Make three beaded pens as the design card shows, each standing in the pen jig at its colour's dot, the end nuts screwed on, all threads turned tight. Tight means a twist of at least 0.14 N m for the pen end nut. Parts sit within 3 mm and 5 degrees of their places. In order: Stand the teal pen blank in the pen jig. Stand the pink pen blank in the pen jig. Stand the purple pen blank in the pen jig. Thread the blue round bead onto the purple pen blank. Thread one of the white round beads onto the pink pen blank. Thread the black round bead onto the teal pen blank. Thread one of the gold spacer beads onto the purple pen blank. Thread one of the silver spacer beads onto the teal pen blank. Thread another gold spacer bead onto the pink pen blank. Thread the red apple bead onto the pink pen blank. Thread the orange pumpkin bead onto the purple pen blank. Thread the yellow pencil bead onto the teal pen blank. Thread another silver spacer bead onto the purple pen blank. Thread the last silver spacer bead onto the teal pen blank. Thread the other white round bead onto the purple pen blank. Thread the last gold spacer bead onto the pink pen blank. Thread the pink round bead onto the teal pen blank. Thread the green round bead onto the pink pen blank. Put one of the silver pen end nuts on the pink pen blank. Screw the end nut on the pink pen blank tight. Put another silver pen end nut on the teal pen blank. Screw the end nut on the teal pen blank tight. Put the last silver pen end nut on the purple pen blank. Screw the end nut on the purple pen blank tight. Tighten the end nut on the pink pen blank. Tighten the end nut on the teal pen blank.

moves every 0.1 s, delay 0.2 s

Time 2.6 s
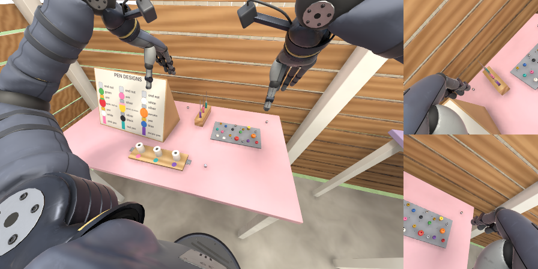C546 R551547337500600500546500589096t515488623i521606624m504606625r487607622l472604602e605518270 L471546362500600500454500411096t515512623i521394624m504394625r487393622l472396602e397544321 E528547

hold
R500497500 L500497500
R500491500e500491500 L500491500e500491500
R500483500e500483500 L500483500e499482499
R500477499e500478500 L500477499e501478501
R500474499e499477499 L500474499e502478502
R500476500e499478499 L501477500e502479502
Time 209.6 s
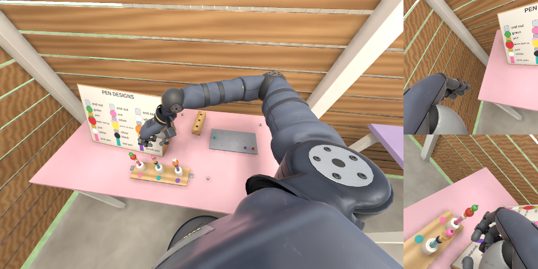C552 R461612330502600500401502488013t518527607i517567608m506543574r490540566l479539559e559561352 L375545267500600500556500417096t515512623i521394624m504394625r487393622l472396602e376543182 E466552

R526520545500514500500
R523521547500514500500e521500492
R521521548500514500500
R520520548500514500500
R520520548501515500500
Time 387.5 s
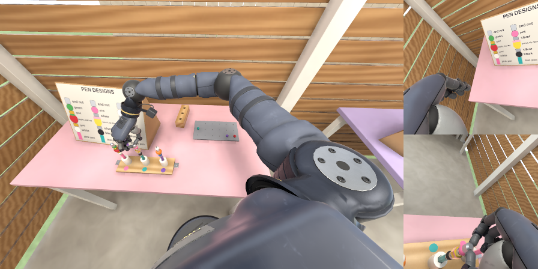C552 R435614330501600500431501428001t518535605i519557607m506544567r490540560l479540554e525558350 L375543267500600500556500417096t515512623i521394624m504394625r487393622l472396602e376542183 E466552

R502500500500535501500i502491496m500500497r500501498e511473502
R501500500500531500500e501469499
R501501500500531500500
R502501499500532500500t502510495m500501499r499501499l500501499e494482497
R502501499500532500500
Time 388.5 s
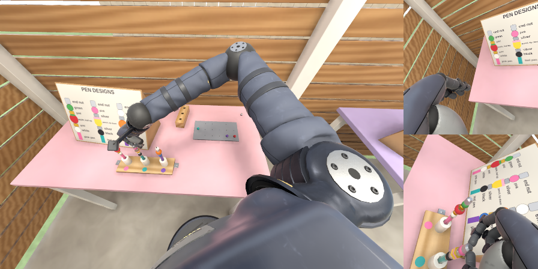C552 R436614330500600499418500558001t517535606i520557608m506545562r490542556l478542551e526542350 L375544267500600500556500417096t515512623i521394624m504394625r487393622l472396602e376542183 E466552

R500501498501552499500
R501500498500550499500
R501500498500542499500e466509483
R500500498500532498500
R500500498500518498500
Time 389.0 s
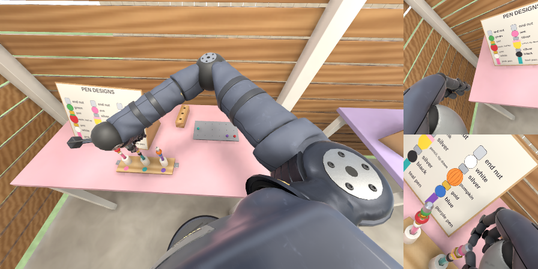C552 R437614330499600500494500600001t517535606i520557608m506545562r490543556l478542551e507546343 L375544267500600500556500417096t515512623i521394624m504394625r487393622l472396602e376542183 E466552

R501500499500507499500
hold
hold
Rt503508496i501493496
R499501499499498500500t501503499i500497499
R499501499499489500500t500499500i500501500
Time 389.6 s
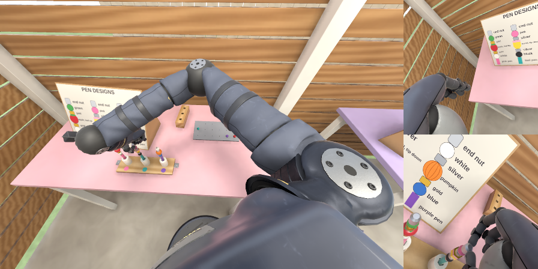C552 R437614329500600501510499599001t517535606i520557608m506545562r490543556l478542551e503547341 L375544267500600500556500417096t515512623i521394624m504394625r487393622l472396602e376542183 E466552

R500500500500477499500t500498500i500502500
R500500502500464500500t500496500i500503500e525490513
R500501502499455500500t500495501i500504500
R500500501499450500500t500495500i499505499m500499505r500498503l500499501e541490517
R500500501500448500500t500499500m500498507r500498506l501498505
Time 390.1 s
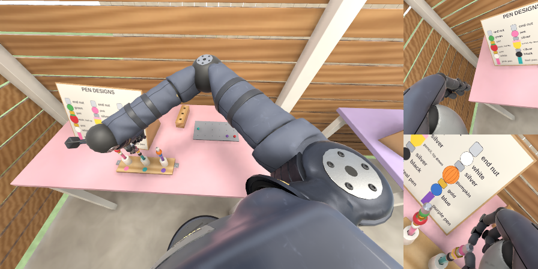C552 R437614330500600500470500595005t517532606i520560608m506545562r490543556l478542551e514544346 L375544267500600500556500417096t515512623i521394624m504394625r487393622l472396602e376542183 E466552

R499499501500447501500t501501500i499502500m500498508r500498506l500498504e540493512
R499500501499449501500i499500500m500500506r500500503l501498506
R499500501499456500500m500501505r500500502e519487503
R499500501499464500500r500500502l501500504
R498499501499469501500l500500502
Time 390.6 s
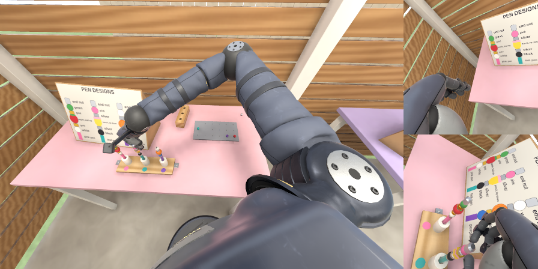C552 R436615330501600500405501532009t517530607i518564608m506543571r490540562l478539556e530539351 L375543267500600500556500417096t515512623i521394624m504394625r487393622l472396602e376542183 E466552

R499500501499470501500m500500501r500500502
R499499501500470501500r500500502
R498499500500470501500r500500502e504534504
R498500499500469500500e501549503 Le500500499
R499501500500463500500e492553498
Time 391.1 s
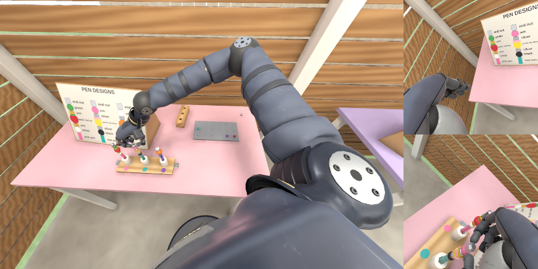C552 R435614330500600500403500475008t518530607i518564608m506544574r490540565l478539559e533544352 L375544267500600500556500417096t515512623i521394624m504394625r487393622l472396602e376542183 E466552

R499500500500457500500
R499500499500452500500
R498500498500449500500
R499501497500447500500
R499500498500447500500e447494477
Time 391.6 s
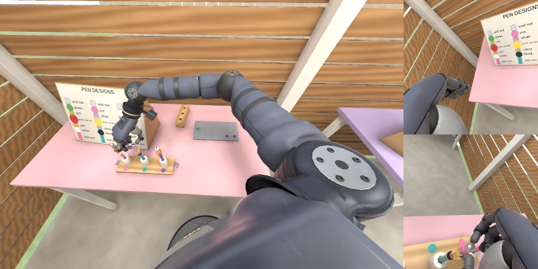C552 R435614330500600500446500416008t518530607i518564608m506544574r490540566l478539559e520562348 L375543267500600500556500417096t515512623i521394624m504394625r487393622l472396602e376542183 E466552

R500500498501448500500
R500499499502449500500e452489471
R500499499502456499500
R500499500502467499500
R500500500501481499500
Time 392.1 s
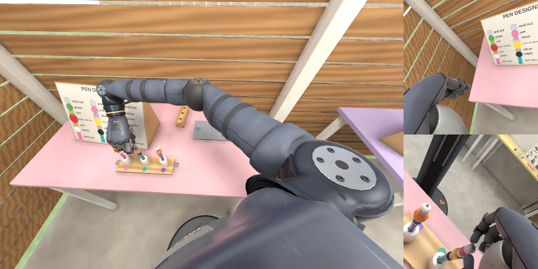C552 R435614328499600498537499407008t518530607i518564608m506543574r490540566l478539559e496559335 L375543267500600500556500417096t515512623i521394624m504394625r487393622l472396602e376542183 E466552

hold
hold
R501500501501500500500
hold
hold
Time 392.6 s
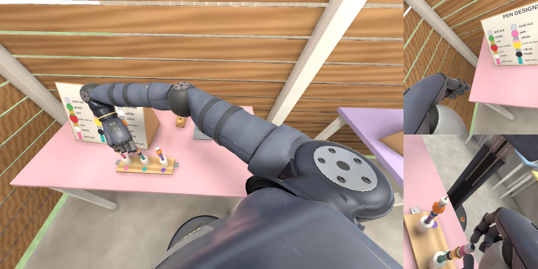C552 R435614328500600499558499418008t518530607i518564608m506544574r490540566l478539559e492558331 L375543267500600500556500417096t515512623i521394624m504394625r487393622l472396602e376542183 E466552

R500500499t500503500i500497500
Rt500505500i500495500
R500500499500503500500
R500500500500506500500i501495500
R500500501500514500500t500498499i500499499
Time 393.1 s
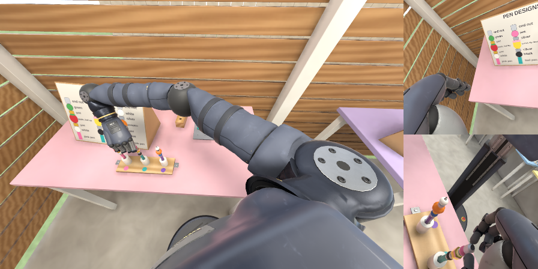C552 R435614328500600500558499418005t518532607i518561608m506543574r490540566l478539559e492558331 L375543267500600500556500417096t515512623i521394624m504394625r487393622l472396602e376542183 E466552

R500500501500523500500t500501498i501496498m500500499r500500499l501500499e518500514
R500500502500535501500t501505496i501494496m500500497r500500497l501500497
R501500503501545501500t501508496i501493496
R502499502500550500500m500500497r500500497e549503529
R501499502499552500500t501508497i501492497m500500497r500500497l501501497
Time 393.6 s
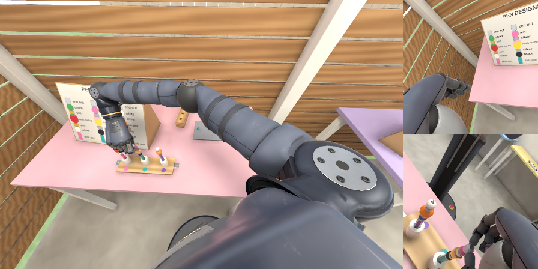C552 R434615328500600500518500402001t518534605i519558607m506544572r490540564l479539557e505560341 L375544267500600500556500417096t515512623i521394624m504394625r487393622l472396602e376542183 E466552

R501499502499552501500m500500497
R501499501500552501500t502508497m500500497r500500497e547494517
R502500501500548501500t502509496m500500497r500501497l500500498
R502500501500544501500e530475509
R501500500500539501500m500500497r500501497l500500498
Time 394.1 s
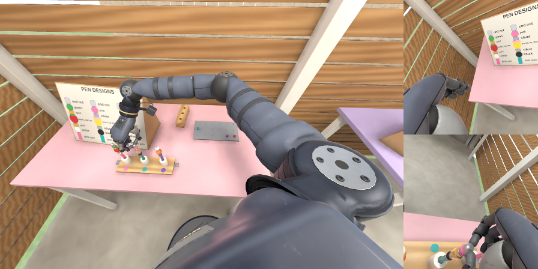C552 R435615330501600500431501428001t517535606i518557607m506544568r490540560l479540554e529558351 L375544267500600500556500417096t515512623i521394624m504394625r487393622l472396602e376542183 E466552

R501500500500535501500e509469502
R501500500500532501500
R502500500500531500500m500501498r499501499l500501499e498473498
R502500500500532499500
R501500500500533500500
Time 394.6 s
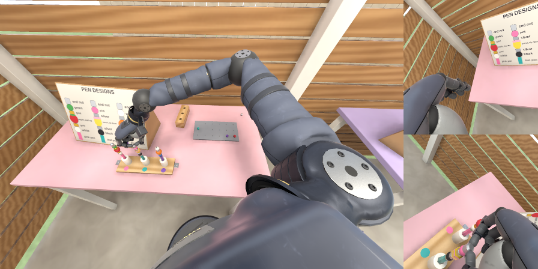C552 R435614330500600500402500481001t517535606i518557608m506544564r490541557l479540552e534545352 L375544267500600500556500417096t515512623i521394624m504394625r487393622l472396602e376542183 E466552

R501500500500535500500
R501500500500542500500e481505496
R501500500500549500500
R501500499501552500500e463506490
R500500498501552499500
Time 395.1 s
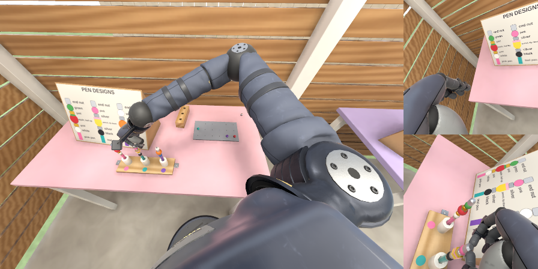C552 R436614330500600499414501552001t517535606i518557608m506545563r490542556l478541551e526543350 L375544267500600500556500417096t515512623i521394624m504394625r487393622l472396602e376542183 E466552

R500500498501552499500e456508483
R501500498500550499500
R501500498500541499500e467507483
R501500499500530499500
R500500499500517499500
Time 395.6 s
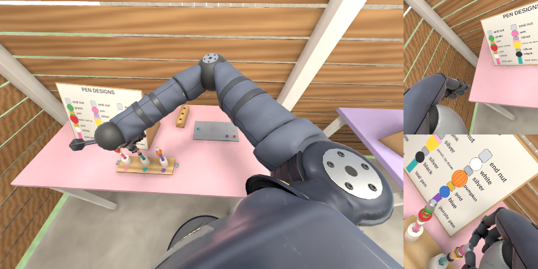C552 R437615330499600499489500599001t517535606i518557608m506545563r490542556l478541551e507547343 L375544267500600500556500417096t515512623i521394624m504394625r487393622l472396602e376543183 E466552

hold
hold
Rt502507497i501494497r500501500l500501500
R499500499500498499500t501502499i501498499
R499500499500489499500t500499500i500501500r500499500l500499500
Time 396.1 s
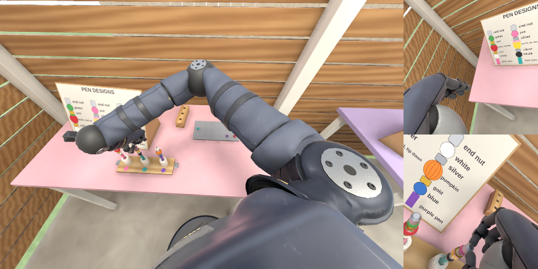C552 R437615329499600500510500600001t517535606i518557608m506545563r490542556l478541551e504548341 L375544267500600500556500417096t515512623i521394624m504394625r487393622l472396602e376542183 E466552

R499500500499477500500t500498500i500502500r500499500l500499500
R500500501499464500500t500496500i499503499
R500500501500455500500t500495501i499503499e534488516
R500500501500450500500t500497500
R500500501499448500500t501500500i500503500m500499504r500500503l501499503
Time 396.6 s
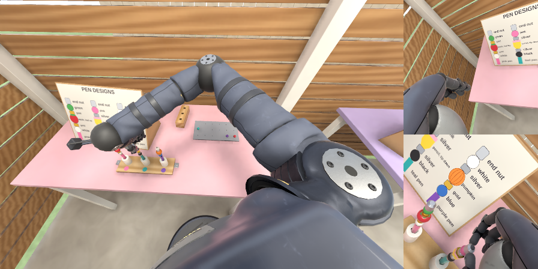C552 R436614329500600500461500592007t516531606i518561607m506545563r490541556l478541551e514545346 L375544267500600500556500417096t515512623i521394624m504394625r487393622l472396602e376542183 E466552

R500500501499448500500m500498507r500499503e540494512
R499500501500449500500t501501500m500499509r500499507l501499506
R499499501500456501500e519488503
R499500500499464501500m500501504
R499499500499468500500m500500503r500500502l500500502
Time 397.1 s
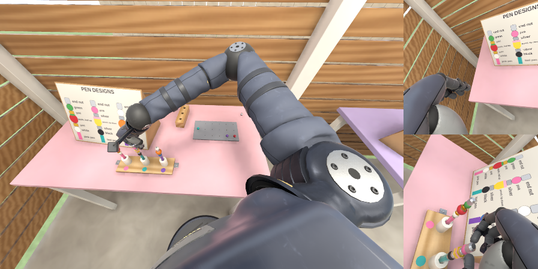C552 R436615330501600501403501525008t517531606i518564607m506543571r490540563l479539557e531540351 L375543267500600500556500417096t515512623i521394624m504394625r487393622l472396602e376542183 E466552

R499500501499469500500m500500502r500500502l500500502
R498499502499470500500r500500502
R498500501499470501500e501530503
R498500499500468501500e500545502 Le500500500
R500501499500462500500
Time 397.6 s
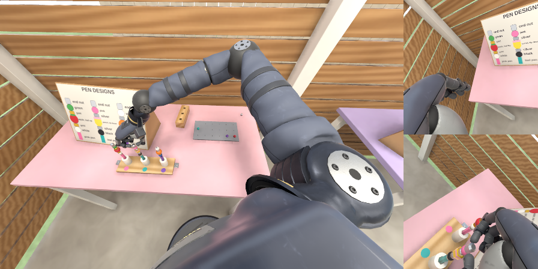C552 R435614330500600500405500469008t517531606i518564607m506543574r490540566l478539559e533544352 L375544267500600500556500417096t515512623i521394624m504394625r487393622l472396602e376542183 E466552

R500500499500456500500
R498500498500451500500
R498500498500449500500
R498500498500448500500
R499500498500447500500e448497476
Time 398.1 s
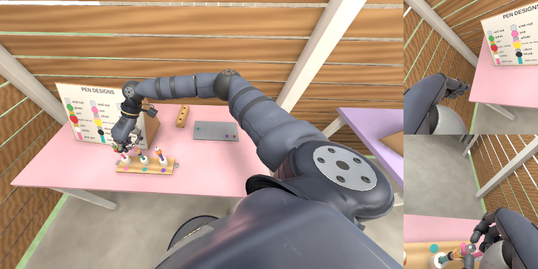C552 R435615329500600500449500414008t517531606i518564607m506543574r490540566l478539559e524559350 L375544267500600500556500417096t515512623i521394624m504394625r487393622l472396602e376542183 E466552

R500500497501447500500
R500499498502450500500
R500500499501458499500
R500500500501468499500
R500499500502482499500
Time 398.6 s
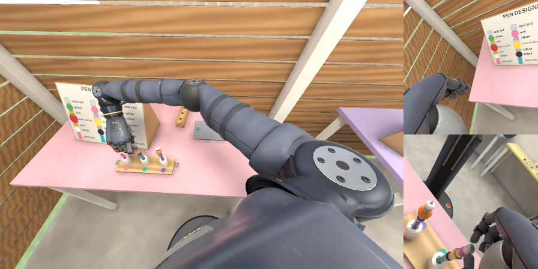C552 R434614328499600498538499408008t517531606i518564607m506543574r490540566l478539559e499559337 L375543267500600500556500417096t515512623i521394624m504394625r487393622l472396602e376542183 E466552

hold
R501500502501499500500
hold
hold
Rt500503500i500497500
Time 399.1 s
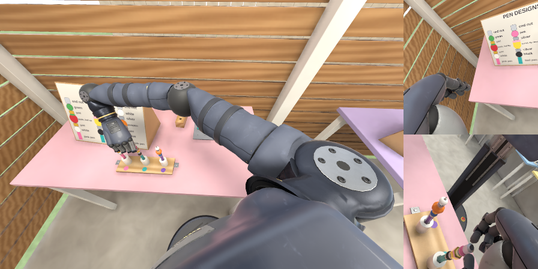C552 R434614328500600499558499419008t517531606i518564607m506543574r490540566l478539559e492558331 L375543267500600500556500417096t515512623i521394624m504394625r487393622l472396602e376542183 E466552

Rt500505500i500496501
Ri500496501
Ri500495500
Rt500499499i500497498
Rt501506496i502491495m500500498r500500498l501500498
Rt502514491i503486491m500500497r500500497
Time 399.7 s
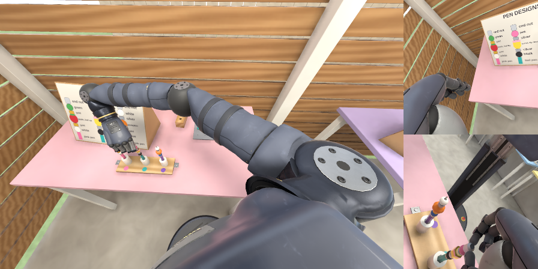C552 R434614328500600499558499418002t517534607i518559608m506543574r490540566l478539559e492558331 L375543267500600500556500417096t515512623i521394624m504394625r487393622l472396602e376542183 E466552

Rt502517490i503485490m500500497l501500497
Rt502517490i503483490m500500497r500500497
Rt502518490m500500497r500500497l501500498
R500500500500501500500t502514492i502485492m500500497l500500498
R500500500500507500500t501510495i501489494m500500497r500500497l500500498e504497504
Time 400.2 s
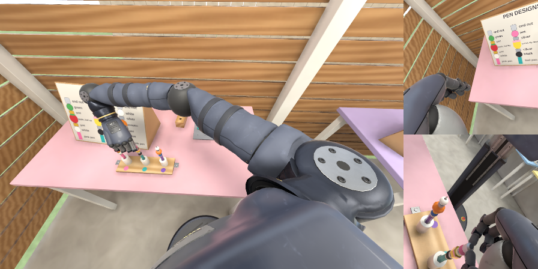C552 R434614328500600499558499418000t518536605i519558607m507543570r490540562l479539556e492558331 L375543267500600500556500417096t515512623i521394624m504394625r487393622l472396602e376542183 E466552

R501500501500515500500m500500497l500500498
R501500502500523500500m500500497r500501497l500501498
R501500502500531500500
R501501503500538500500m500501497r500501498l500501498e535502524
R501501503500543500500t502513493i503487492r500501498
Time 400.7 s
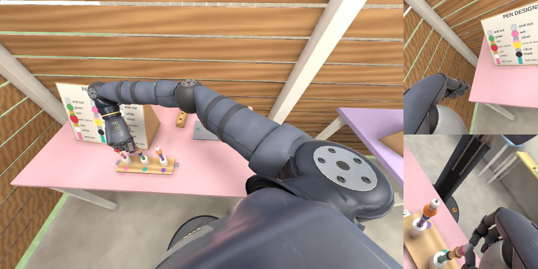C552 R435614328501600500528500404000t518535606i518558608m507543565r490541558l479540553e499559337 L375544267500600500556500417096t515512623i521394624m504394625r487393622l472396602e376542183 E466552

R501501503500546500500t502515491i503485490l500501499
R501501502500547501500t503518489i504483488m500501499r499501499l500501499
R502501502500546501500t503520487i504481486r499502499e546496518
R502501502500546501500t503522485i504479484
R502501501500545501500t504523484i505478483
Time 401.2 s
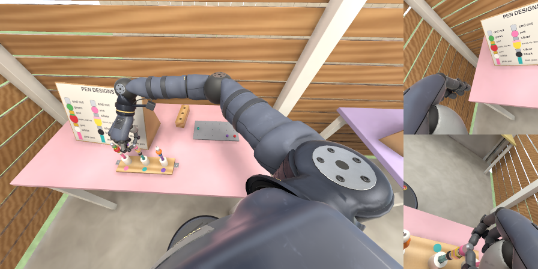C552 R435614330501600500449501414001t517536606i519558608m507545563r490542556l478542551e522559349 L375543267500600500556500417096t515512623i521394624m504394625r487393622l472396602e376542183 E466552

R502501501500543500500e527473508
R502501501500538500500
R502501501501534500500
R502501500500531500500e503470499
R502501500500530500500
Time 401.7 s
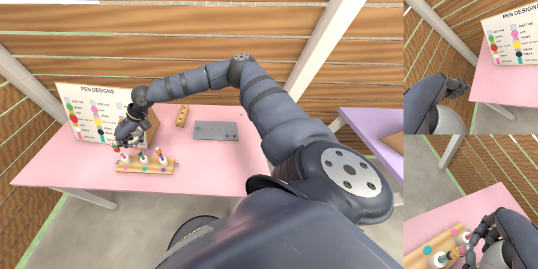C552 R435614330501600500404501472001t517536606i518558608m507545563r490543556l478542551e534546352 L375543267500600500556500417096t515512623i521394624m504394625r487393622l472396602e376542183 E466552

R502501499500530500500
R502501499501531500500e494493498
R501501499501535500500
R501501499501541500500
R501501499500545500500e473507494
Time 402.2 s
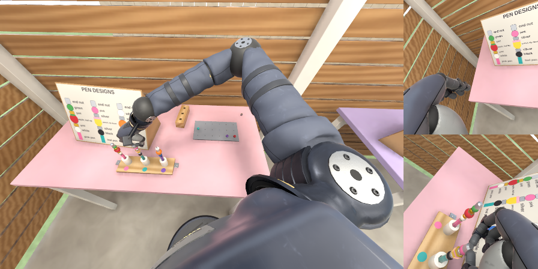C552 R436614330500600500404500529001t517536606i518558608m507545563r490543556l478542551e531539351 L375544267500600500556500417096t515512623i521394624m504394625r487393622l472396602e376542183 E466552

R500501498500547499500
R499501498501547499500e460503487
R500501498501547499500
R500500498501544499500
R500501499500539498500
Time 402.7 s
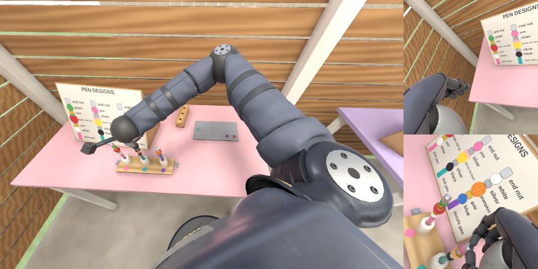C552 R437614330499600499450500587001t517536606i518558608m507545563r490543556l478542551e519542348 L375543267500600500556500417096t515512623i521394624m504394625r487393622l472396602e376542183 E466552

R500501499500532498500e473507486
R500500499500525499500
R500500499500516499500
R500500499500507499500
hold
